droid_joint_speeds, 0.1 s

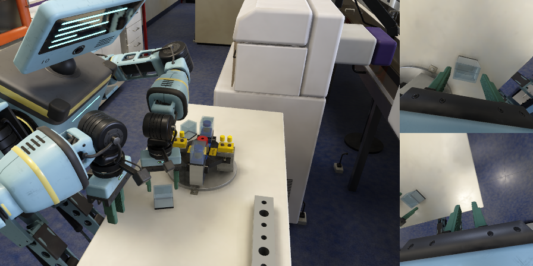R joints 139 70 -91 126 108 -101 62, 382 -315 194, 0 0 -100, -6 -100 0, 25. L joints 133 0 -106 96 105 -73 20, 412 -71 74, 0 1 -100, -95 -32 -1, 69. Torso joints 400. Base. Camera 657 -808 727, -15 84 -52, 98 19 1

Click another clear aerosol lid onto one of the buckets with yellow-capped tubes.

[0.00, 0.00, 0.00, 0.00, 0.00, 0.00, 0.00, 0.77, -0.12, -0.03, -0.08, -0.01, -0.13, 0.08, 0.00, 0.37, 0.000, 0.000, 0.000, 0.00]
